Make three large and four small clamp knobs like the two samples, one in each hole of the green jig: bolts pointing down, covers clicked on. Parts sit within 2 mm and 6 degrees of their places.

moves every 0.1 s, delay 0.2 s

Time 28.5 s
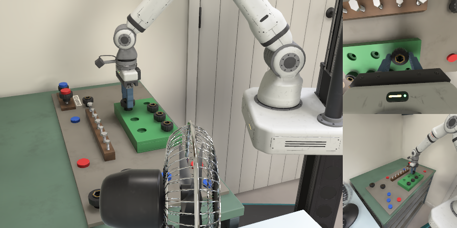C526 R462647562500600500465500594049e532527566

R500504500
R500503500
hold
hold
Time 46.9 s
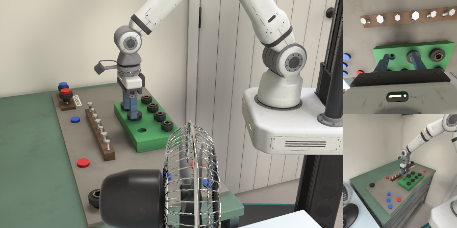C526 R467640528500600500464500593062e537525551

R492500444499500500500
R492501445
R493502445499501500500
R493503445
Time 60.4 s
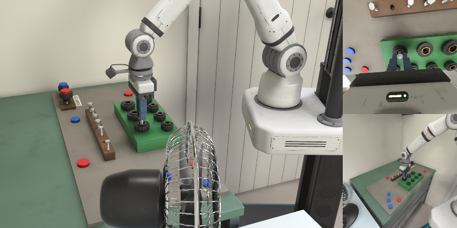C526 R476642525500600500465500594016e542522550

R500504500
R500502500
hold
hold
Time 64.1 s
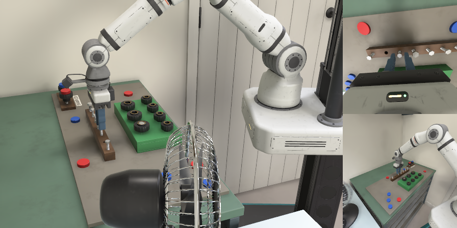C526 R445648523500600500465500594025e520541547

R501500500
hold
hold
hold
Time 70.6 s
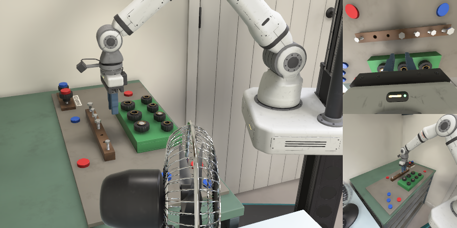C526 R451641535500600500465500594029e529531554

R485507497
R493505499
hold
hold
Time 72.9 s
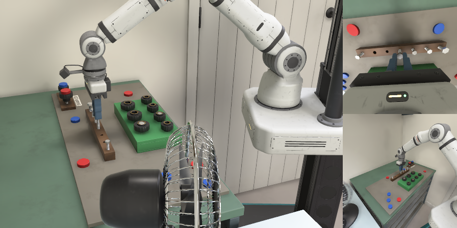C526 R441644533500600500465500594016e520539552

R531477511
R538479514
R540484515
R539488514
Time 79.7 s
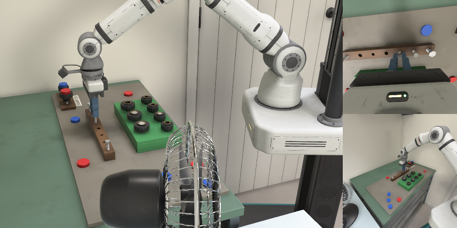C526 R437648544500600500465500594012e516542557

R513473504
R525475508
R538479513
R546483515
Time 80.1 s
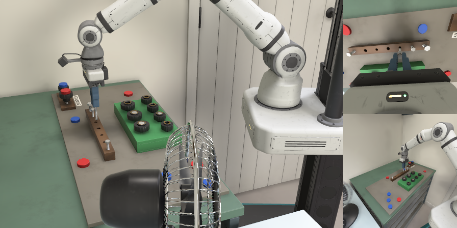C526 R439639544500600500465500594012e521537558

R550488516
R551490516
R550493517
R548495516
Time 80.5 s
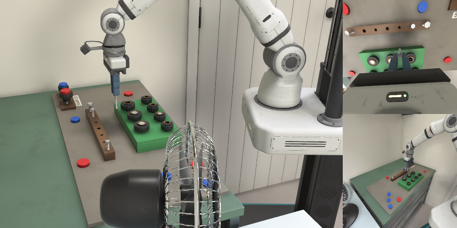C526 R457632550499600500465500594012e536524561

R542498514
R534500511
R524504508
R515505505
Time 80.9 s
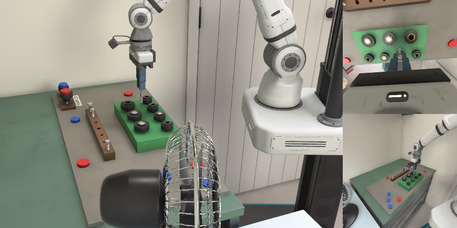C526 R477629556499600500465500594012e551515565

R507504502
hold
hold
hold
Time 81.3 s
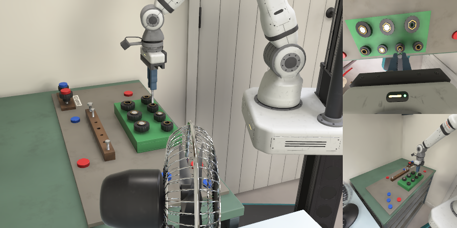C526 R484631559500600500465500593012e555513566

hold
R499502500
R499505500500501500500
R499507500
R500508500
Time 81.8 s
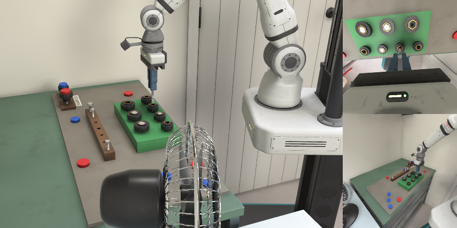C526 R484632559500600500465500594012e555513566

R500508500
R501509500
R501512500
R500515500
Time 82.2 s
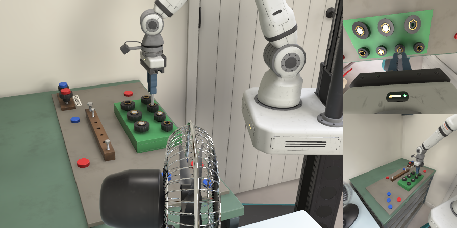C526 R483635559500600500465500594012e553514566

R500517500
R500516500
R500512500
R500509500
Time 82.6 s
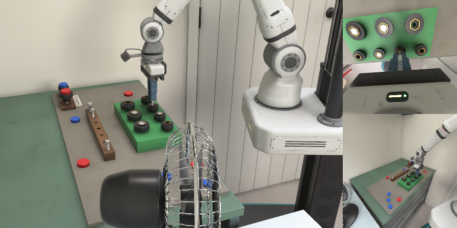C526 R484641558500600500465500594012e549516565

R500507500
R500505500
hold
hold
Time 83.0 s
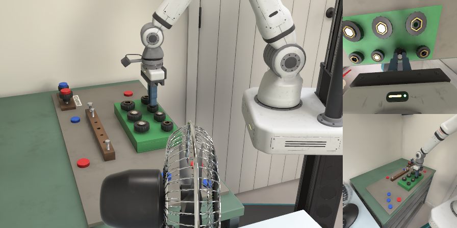C526 R484645558500600500465500594012e546518565

hold
R500500500500500500517
hold
hold
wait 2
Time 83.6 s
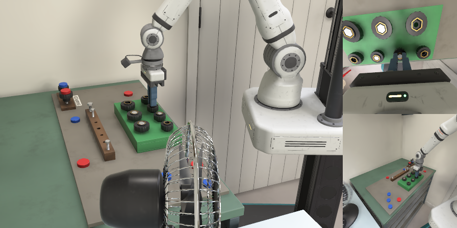C526 R484646558500600500465500594013e546518565

hold
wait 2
R501495500
R499490500500500500496
R489488499
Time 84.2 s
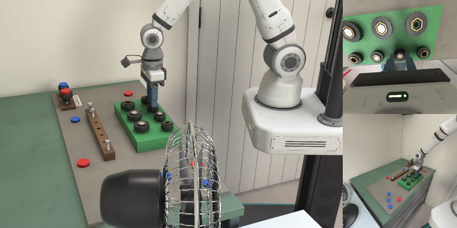C526 R484646558500600500465500594029e546518565

R477489498
R461492496
R451495495
R445499495500499500500
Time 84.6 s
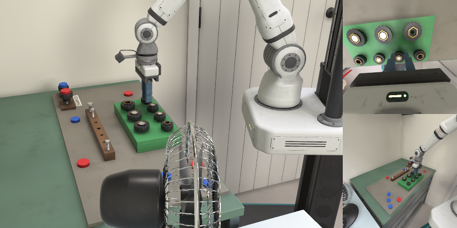C526 R477641558500600500465500594025e545518565

R444502495
R444503495
R446504495
R453506496
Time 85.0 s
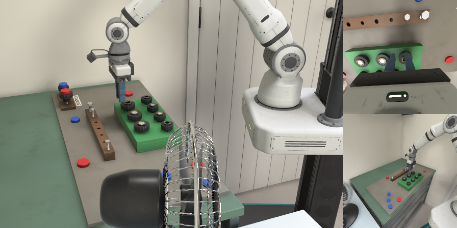C526 R454641556500600500464500593025e532527564

R462508497
R474508498
R484508499
R493505499
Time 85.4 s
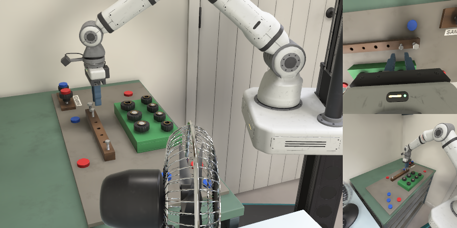C526 R436643555501600500465500594025e518539562

hold
hold
hold
hold
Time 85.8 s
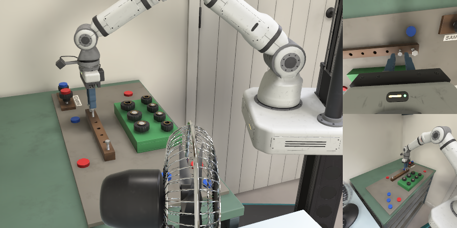C526 R433645554500600500465500594025e515543562

R500504500
R500508500
R500509500
R500507500500500500475
hold
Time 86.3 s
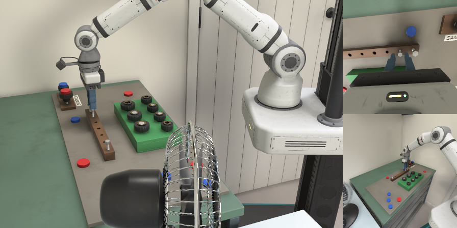C526 R433647554500600500465500594025e515544562

R500502500
hold
hold
hold
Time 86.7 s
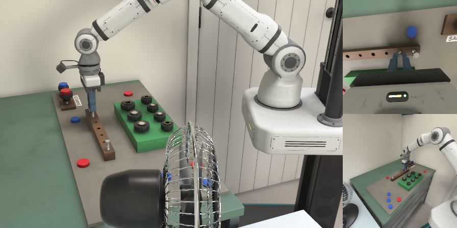C526 R433649554500600500465500594012e514545562

hold
R500494500
R500487500
R500478500
R503473501
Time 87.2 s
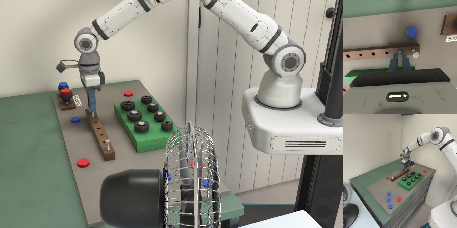C526 R433648554500600500465500594012e514544562

R511470505
R522470511
R534474517
R543479521
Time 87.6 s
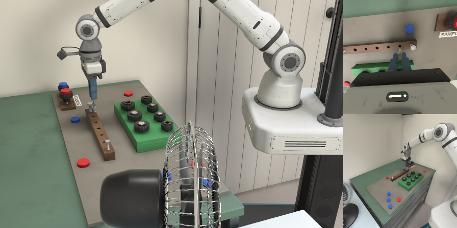C526 R436637555500600500465500594012e518539563

R548485523
R549489523
R549494523
R548497522
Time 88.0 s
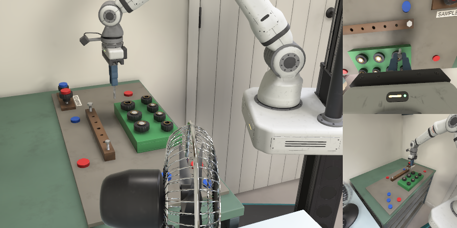C526 R454629564499600500465500594012e533526567

R543501520
R535505516
R523508511
R513509506
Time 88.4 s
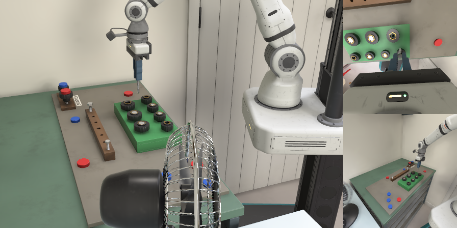C526 R473628572499600499465500593012e548517571

R505506503
hold
hold
hold
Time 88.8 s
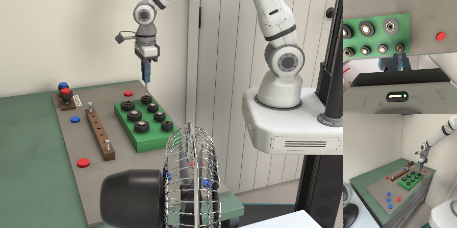C526 R478631575500600500465500593012e551515572

hold
R500502500
R499505499
R499507499
R500508500
R501508500
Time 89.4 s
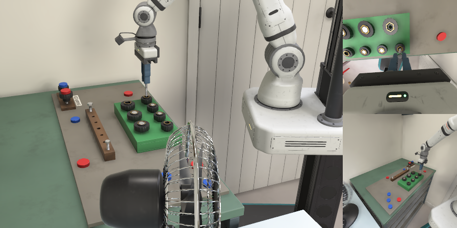C526 R477633575500600500465500593012e550515572

R500509500
R500512500
R500515500
R501516500
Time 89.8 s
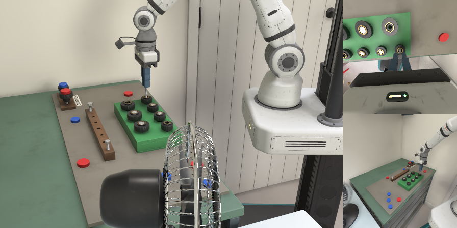C526 R477636574500600500465500593012e548516572

R500516500
R500513500
R500509501
R500506500
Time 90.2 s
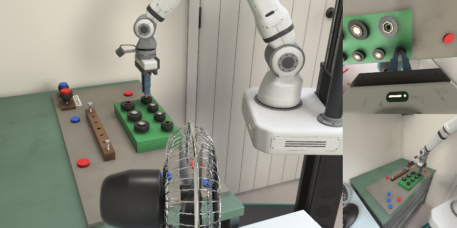C526 R478642574500600500465500593012e544519572

R500505500
hold
hold
hold
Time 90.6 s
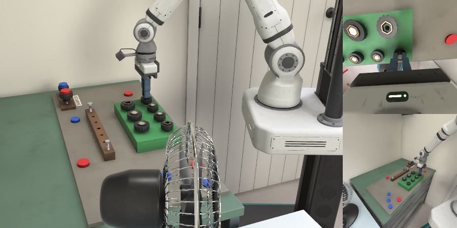C526 R477646575500600500464500593012e542520572

R500500500500499500517
hold
hold
hold
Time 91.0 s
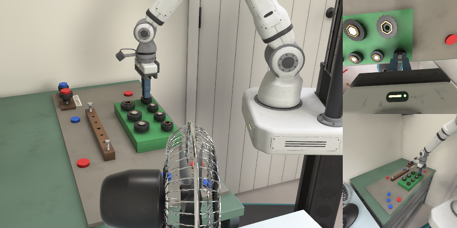C526 R478646575500600500464500593015e542520572

hold
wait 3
R500495500
R499490500
R490487498
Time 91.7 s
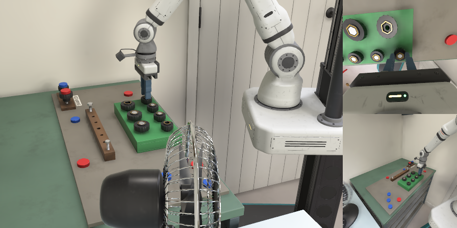C526 R478646575500600500464500593029e542520572

R478489495
R463493492
R453496490500501500500
R447498488
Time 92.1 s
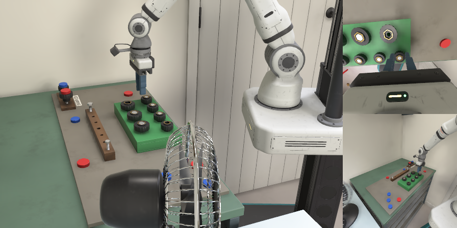C526 R473641574500600500464500593029e542520571

R446500488
R447503489
R449505489
R456506490
